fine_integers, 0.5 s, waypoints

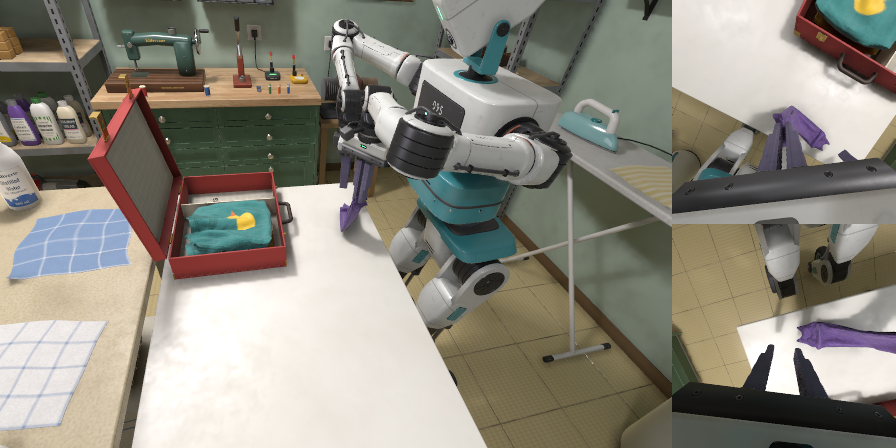R 297 -194 73, 0 0 -100, 41 91 0, 37. L 319 4 147, 6 4 -100, 57 -82 0, 7. Base. Camera 618 729 681, -24 -74 -63, -96 26 7
29656,-19364,7258,-6605,-30685,14,3678,31853,368,14677,-29732,-9378,-1084,745,0,0,0

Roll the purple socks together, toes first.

30603,-19348,7556,-6139,-31149,-118,3678,33232,483,20134,-29237,-10072,-1915,779,-4,4,0
